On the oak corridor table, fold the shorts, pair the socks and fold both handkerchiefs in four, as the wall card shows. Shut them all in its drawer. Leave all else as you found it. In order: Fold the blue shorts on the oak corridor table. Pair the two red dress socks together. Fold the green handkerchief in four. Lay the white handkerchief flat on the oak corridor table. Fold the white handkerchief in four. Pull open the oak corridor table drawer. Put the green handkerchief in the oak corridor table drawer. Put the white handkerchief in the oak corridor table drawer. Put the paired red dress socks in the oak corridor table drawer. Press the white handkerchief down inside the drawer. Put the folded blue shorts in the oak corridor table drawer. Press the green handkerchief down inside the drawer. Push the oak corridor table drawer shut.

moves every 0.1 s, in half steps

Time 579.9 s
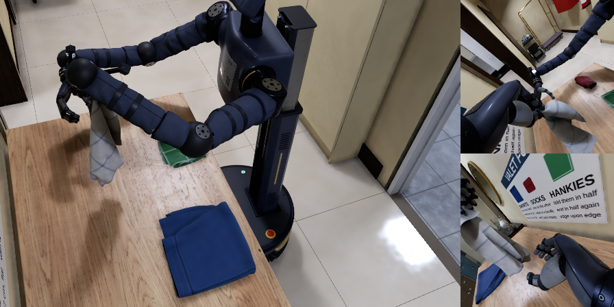C548 R395759523572537442438500422040t515520624i521575625m504575625r487576622l473578609e436764614 L415712492493598516539518410000t512460624i522451625m502451626r488453621l473452609e491707447

R505502504498518499500t500499500 L499500497500470500500
R505502504500518500500 L499498497500470500500
R505502504500516500500 L499498497500470500500
R506502502498516499500 L499498497500470500500
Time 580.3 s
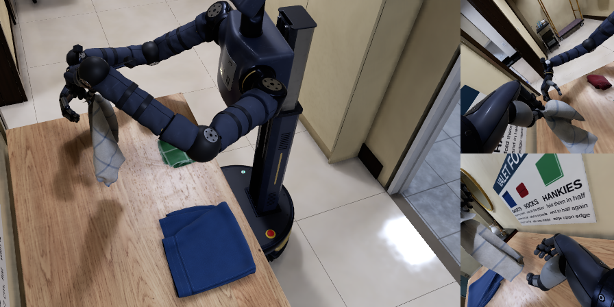C548 R396760523565537433428500430042t515518624i521575625m504575625r487576622l473578609e439768621 L415712492490598514558517420000t512460624i522451625m502451626r488453621l473452609e496707443

R507502503498518499500 L500500496500470500500
R505500504500518500500 L501500498499470502500
R505502504500516500500 L501500498499470502500
R506502502498516499500 L499500497500470500500e521486491
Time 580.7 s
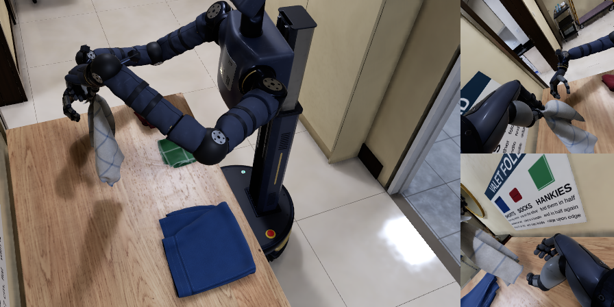C548 R397760524556536425420499440042t515518624i521575625m504575625r487576622l473578609e442772626 L415712491486598511574518435000t512460624i522451625m502451626r488453621l473452609e501706441

R506502502498518499500 L499500497500470500500
R506502502501518498500 L499498497500470500500
R507502505500518500500 L499498497500470500500
R506502502498516499500 L499500497500470500500
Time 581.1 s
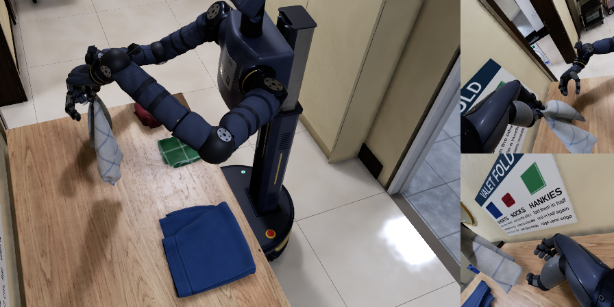C548 R398760524545536418413499451042t515518624i521575625m504575625r487576622l473578609e445775631 L414712490485598508587517453000t513460624i522451625m502451626r488453621l473452609e504703439

R506502500498516499500 L498500499500470500500
R506502500500518500500 L499500497500470500500
R508502501500518500500 L499500497499470502500
R509502499500516500500 L499498497499470502500
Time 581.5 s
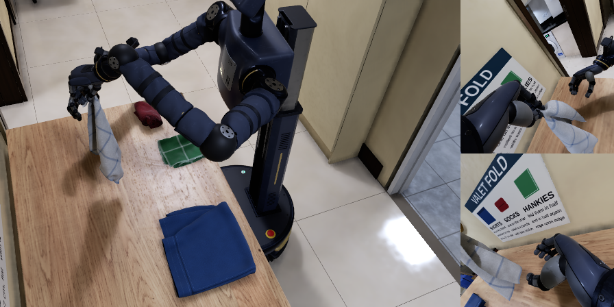C548 R399761524535535413407500463042t515518624i521575625m504575625r487576622l473578609e448777634 L414712490482598504595518474000t513460624i522451625m502451626r488453621l473452609e506701439

R508502497498516499500 L499500497500468500500e504478506
R509502495498516499500e513512501 L499498497500468500500
R509502495500516500500e513514499 L498500499500470500500
R510500495500518500500e516518491 L498500499500470500500
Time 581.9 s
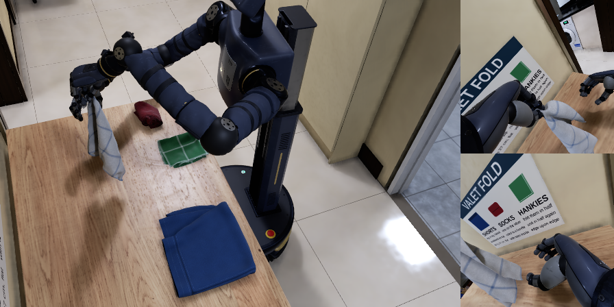C548 R400761523524535409403499474042t515518624i521575625m504575625r487576622l473578609e451780634 L413712489482598501598518496000t513460624i522451625m502451626r488453621l473452609e506697441

R511502494500518500500e518524486 L499500497498470499500
R509502493500516500500 L499498497498470499500
R509502493498516499500 L499500497500470500500
R507502494498516499500 L498500499500474500500
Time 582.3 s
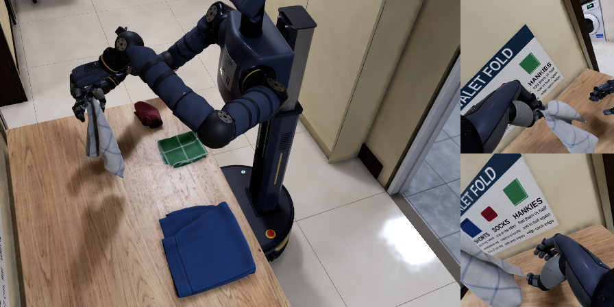C548 R401761521512534407401500487042t515518624i521575625m504575625r487576622l473578609e455785631 L413712488482598497597518518000t513460624i522451625m502451626r488453621l473452609e504693443

R507502494500514500500 L498500499500478500500
R506500496500510500500 L498500499500482500500
R505500498500508500500 L499500497500486500500
hold
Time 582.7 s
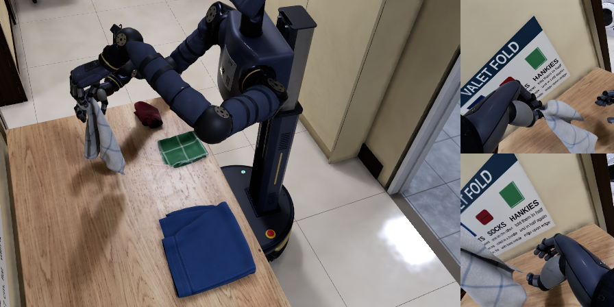C548 R402762520506534406400500494042t515518624i521575625m504575625r487576622l473578609e458789627 L412712488483598495594518530000t513460624i522451625m502451626r488453621l473452609e502691445

hold
hold
hold
hold
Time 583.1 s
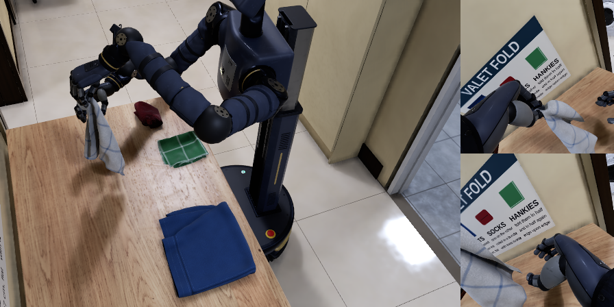C548 R402762520506534406400500494042t515518624i521575625m504575625r487576622l473578609e459789626 L412712488483598494594518529000t513460624i522451625m502451626r488453621l473452609e502691445

hold
hold
hold
hold
hold
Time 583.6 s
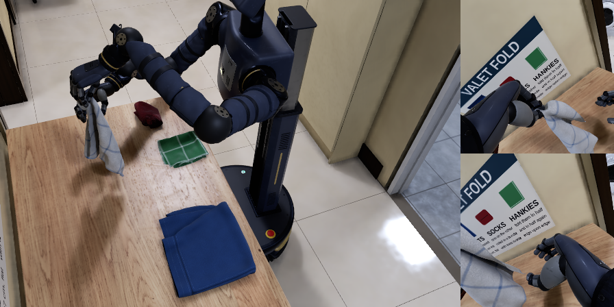C548 R402762520506534406400500494042t515518624i521575625m504575625r487576622l473578609e459789626 L412712488483598494594518529000t513460624i522451625m502451626r488453621l473452609e502691445

hold
hold
hold
hold
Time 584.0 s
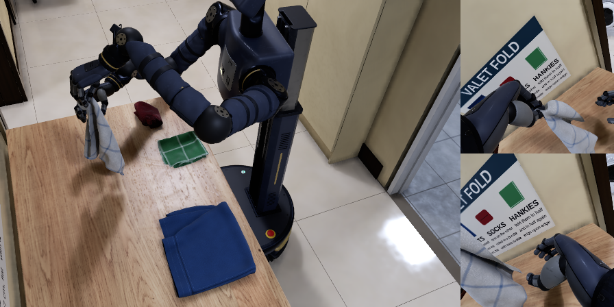C548 R402762520506534406400500494042t515518624i521575625m504575625r487576622l473578609e459789626 L412712488483598494594518529000t513460624i522451625m502451626r488453621l473452609e502691445

hold
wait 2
R496506488498494499500
R494510472498488499500
R493516458498484499500
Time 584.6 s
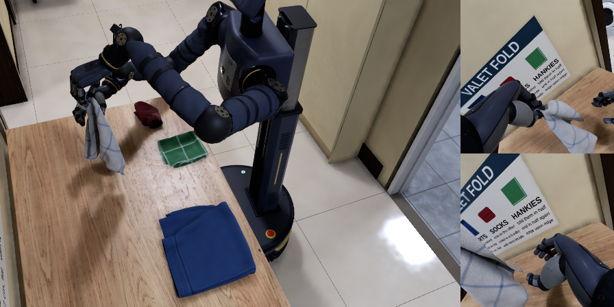C548 R401763516511533406401500488042t515518624i521575625m504575625r487576622l473578609e457788626 L413712488483598494594518529000t513460624i522451625m502451626r488453621l473452609e502691445

R493518452496480499500 L500500500
R494520450496478499500
R498518450496480500500
R503516449497488501500e483486472
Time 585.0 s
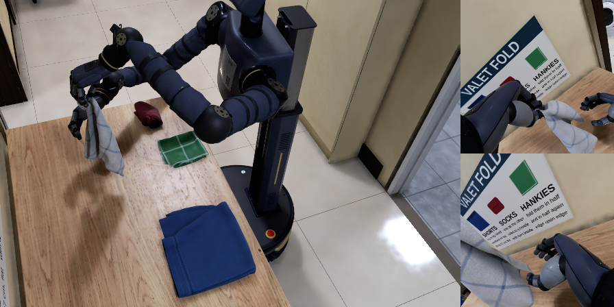C548 R401767506525531408404500474042t515518624i521575625m504575625r487576622l473578609e452783622 L412712488483598494594518529000t513460624i522451625m502451626r488453621l473452609e502691445

R508516452e494496466
R509514456
R509514461
R509510471
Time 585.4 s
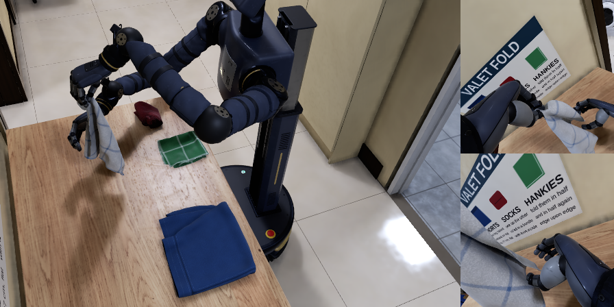C548 R403770497526531408404500473042t515518624i521575625m504575625r487576622l473578609e451783614 L413712488483598494594518529000t513460624i522451625m502451626r488453621l473452609e502691445

R507506481
R504502491
hold
R500500500
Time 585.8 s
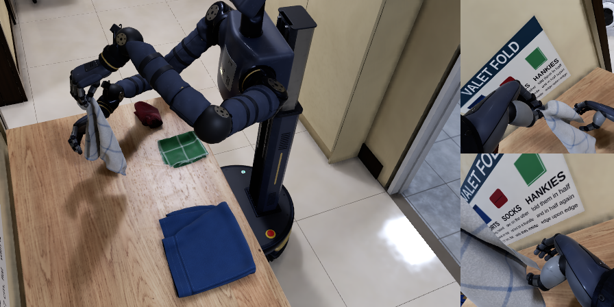C548 R403771495525531408404500473042t515518624i521575625m504575625r487576622l473578609e452784612 L413712488483598494594518529000t513460624i522451625m502451626r488453621l473452609e502691445

hold
hold
hold
hold
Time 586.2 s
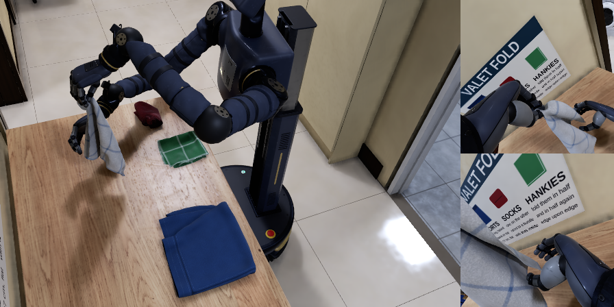C548 R403771495525531408404500473042t515518624i521575625m504575625r487576622l473578609e452784612 L413712488483598494594518529000t513460624i522451625m502451626r488453621l473452609e502691445

Rt500504500i500495500m500495500r500495500l500494500
hold
R500500500t500504500i500495500m500495500r500495500l500494500
Rt500504500i500495500m500495500r500495500l500495500
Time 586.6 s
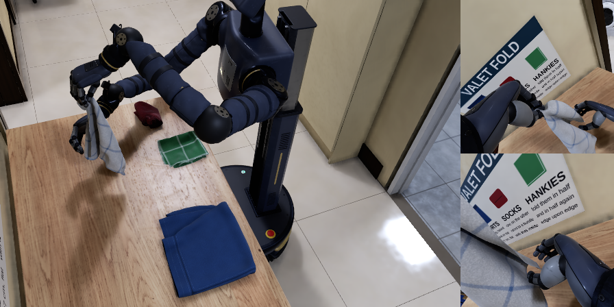C548 R403771495525531408404500473033t515522624i521570625m504570625r488570622l473571609e452784612 L413712488483598494594518529000t513460624i522451625m502451626r488453621l473452609e502691445

Ri500495500m500495500r500495500l500495500
Rt500504500i500495500m500495500r500495500l500495500
Rt500504500i500495500m500495500r500495500l500495500
Rt500504500i500495500m500495500r500495500l500495500
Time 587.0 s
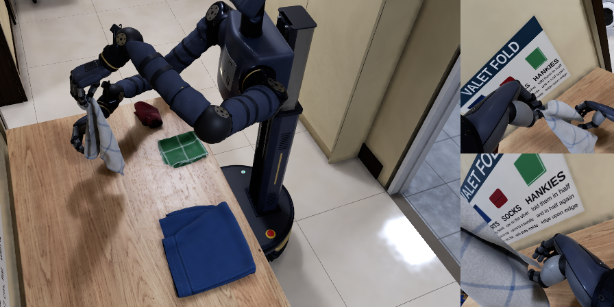C548 R403771495525531408404500473022t516527624i521563625m504563625r488564622l472565609e452784612 L413712488483598494594518529000t513460624i522451625m502451626r488453621l473452609e502691445

Rt499504500i500495500m500495500r500495500l500495500
Rt499504500i500495500m500495500r500495500l500496500
Rt500504500i500495500m500495500r500495500l500495500
Rt500505500i500494500m500495500r500495500l500495500
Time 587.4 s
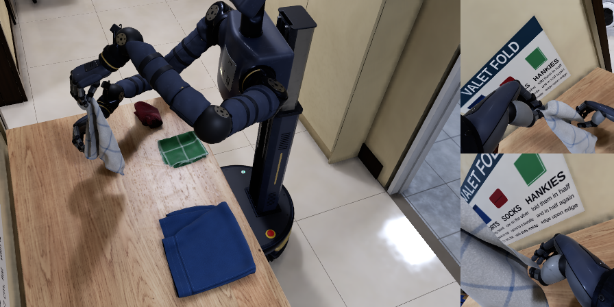C548 R403771495525531408404500473011t515532624i521557626m504557626r487558622l472559609e452784612 L413712488483598494594518529000t513460624i522451625m502451626r488453621l473452609e502691445

Rt500505500i500494500m500495500r500495500l500495500
Rt500505500i500494500m500495500r500495500l500495500
Rt500505500i500494499m500495500r500495500l500495500
Rt500505500i500494498m500494500r500495500l500495500
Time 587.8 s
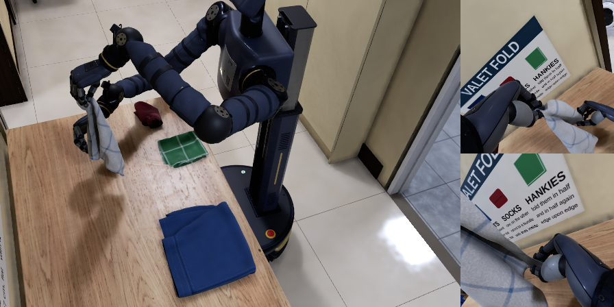C548 R403771495525531408404500473000t515537625i521551626m504551626r487551622l472553609e452784612 L413712488483598494594518529000t513460624i522451625m502451626r488453621l473452609e502691445

Rt500505500m500495500r500495500l501495500
Rt500506500
Rt500508499
Rt501510497m500497498
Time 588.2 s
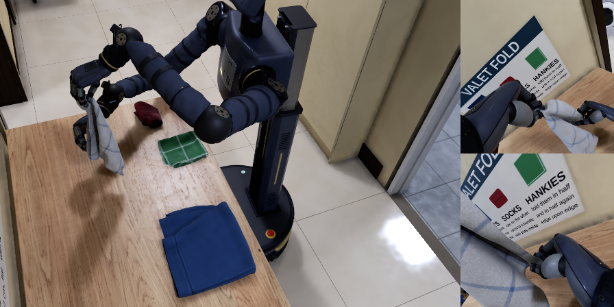C548 R403771495525531408404500473000t515539626i521551626m504549626r487547622l473549609e452784612 L413712488483598494594518529000t513460624i522451625m502451626r488453621l473452609e502691445

Rt502522491i499489496m500493496
Rt504532484i498483492m501490494
Rt504533482i497481491m501490494
Rt504532483
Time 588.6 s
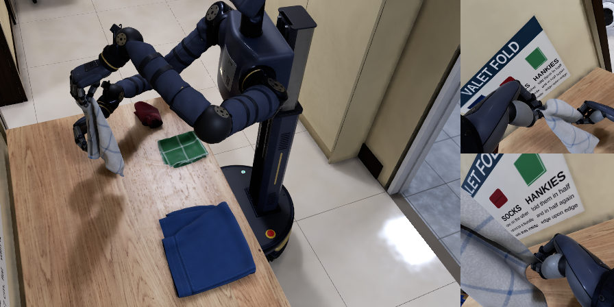C548 R403771495525531408404500473000t516543624i522551626m507549626r487547622l473548609e452784612 L413712488483598494594518529000t513460624i522451625m502451626r488453621l473452609e502691445

hold
hold
hold
hold
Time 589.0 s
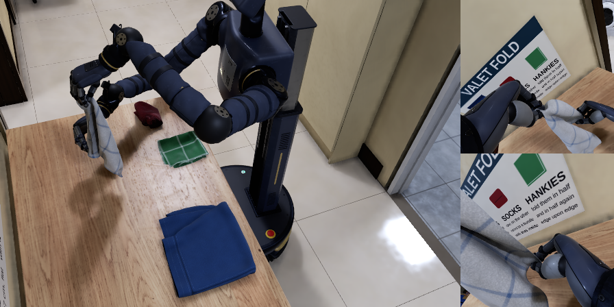C548 R403771495525531408404500473000t517543624i523551626m508550627r487547622l473548609e452784612 L413712488483598494594518529000t513460624i522451625m502451626r488453621l473452609e502691445

Rt503530484
hold
hold
hold
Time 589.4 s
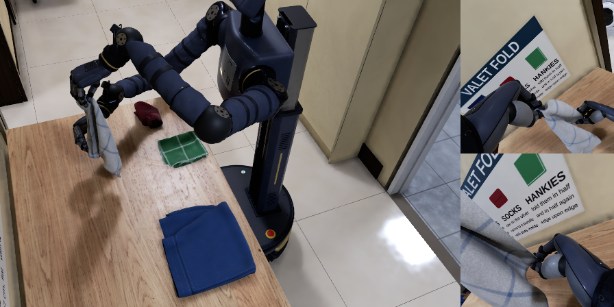C548 R403771495525531408404500473000t517543624i523551626m508550627r487547622l473548609e452784612 L413712488483598494594518529000t513460624i522451625m502451626r488453621l473452609e502691445

hold
hold
hold
hold
hold
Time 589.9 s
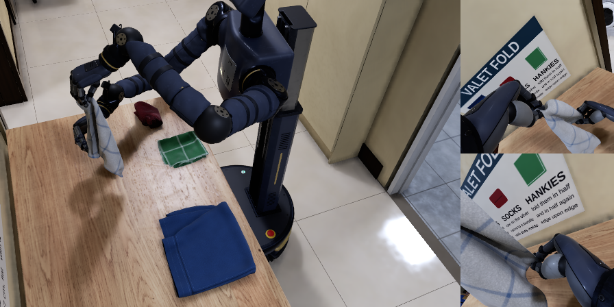C548 R403771495525531408404500473000t517543624i523551626m508550627r487547622l473548609e452784612 L413712488483598494594518529000t513460624i522451625m502451626r488453621l473452609e502691445

R487498510507500503500 L500506494
R475496520514498508500 L498514489501500498500
R463494529520498510500 L495520481
R457494533525498512500 L494524476
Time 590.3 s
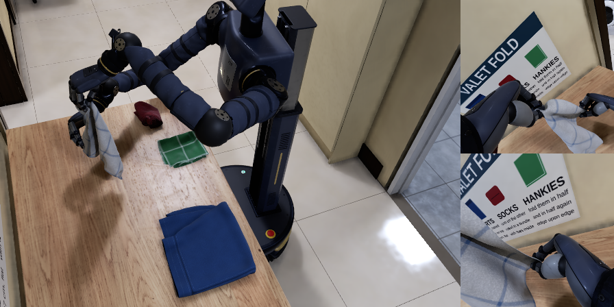C548 R397771499524542413404498472000t517543624i523551626m508550627r487547622l473548609e448780614 L412716485484599495594517529000t513460624i522451625m502451626r488453621l473452609e503693444

R456492535526498515500 L495526474
R463490533526498515500 L497526475
R470490533527498513500 L497526475
R474488533529498514500 L497526475501500498500
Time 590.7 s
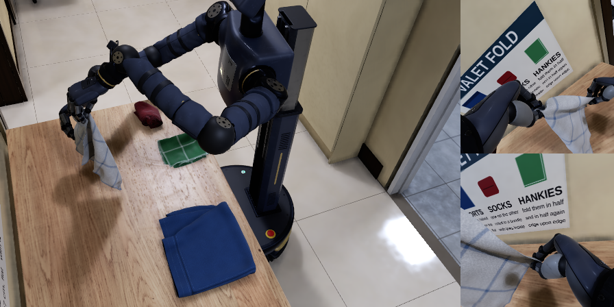C548 R390769507520561423405494470000t517544624i523551626m508550627r487547622l473548609e441771618 L411721479484599495594517529000t513460624i522451625m502451626r488453621l473452609e504697442

R478484534528496515500 L494526476
R482474536526496515500 L494526476e510508491
R485466537526498515500 L495526474
R487458534526498515500 L497522475500502500500
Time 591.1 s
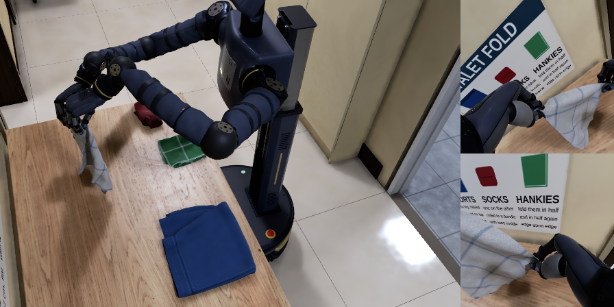C548 R386764515514577438406490466000t517544624i523551626m508550627r487547622l473548609e436762621 L410727474485599495594516529000t513460624i522451625m502451626r488453621l473452609e506699440

R486454529527498513500 L497526475
R489450522527498513500 L495526474
R494450510529498514500 L495526474
R499448502528496515500 L495524474501500498500
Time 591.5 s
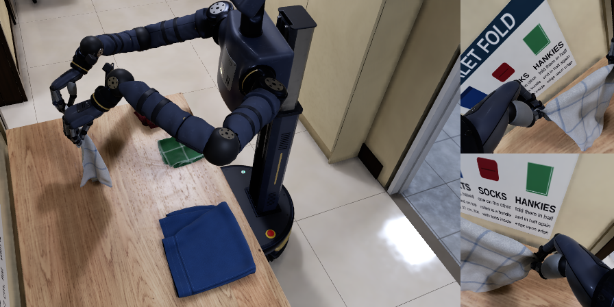C548 R383754520507589455408488463000t517544624i523551626m508550627r487547622l473548609e431751620 L409732469485599495595516528000t513460624i522451625m502451626r488453621l473452609e508703438

R501446496526496515500e480436475 L497526475
R500444494527498513500 L497526475
R499440491527498513500 L494526476
R501438487526498515500 L494526476
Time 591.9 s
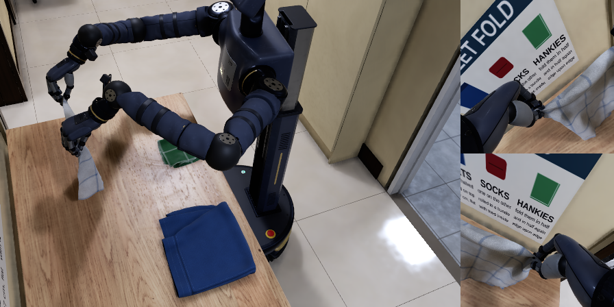C548 R383743519498596473410487458000t517544624i523551626m508550627r487547622l473548609e427738613 L407738464486599496595515528000t513460624i522451625m502451626r488453621l473452609e509706436

R501442487525498514500 L496522477
R503448488522498511500 L497518480
R502458490516498508500 L499514487
R503470493510498506500 L499510491
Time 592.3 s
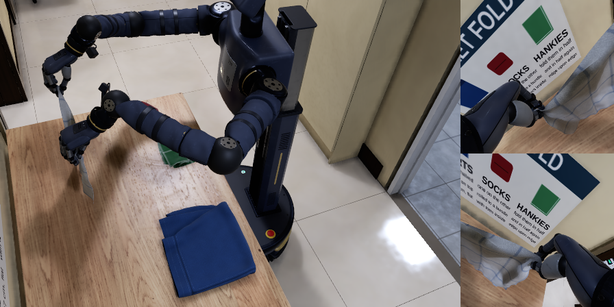C548 R383733517491599487412486455000t517544624i523551626m508550627r487547622l473548609e426726605 L407742460486599496595515528000t513460624i522451625m502451626r488453621l473452609e510708435

R501486498506500502500
L498502499
L499500502501500498500
hold
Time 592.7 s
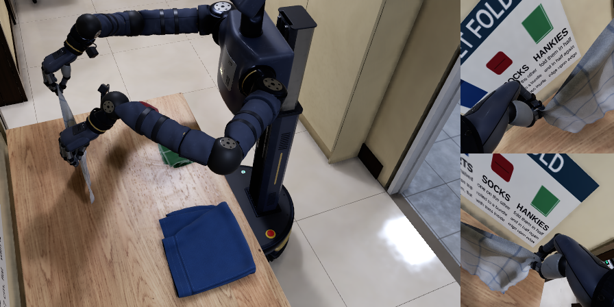C548 R383732517491599489412486455000t517544624i523551626m508550627r487547622l473548609e427724603 L407742460487599496595514528000t513460624i522451625m502451626r488453621l473452609e510709435

L500500500
hold
hold
hold
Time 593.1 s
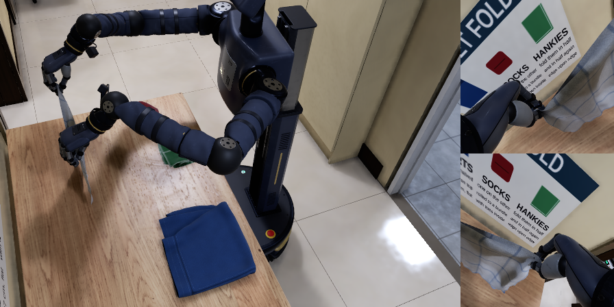C548 R383732517491599489412486455000t517544624i523551626m508550627r487547622l473548609e427724603 L407742459487599496595514528000t513460624i522451625m502451626r488453621l473452609e510709435

hold
hold
hold
hold
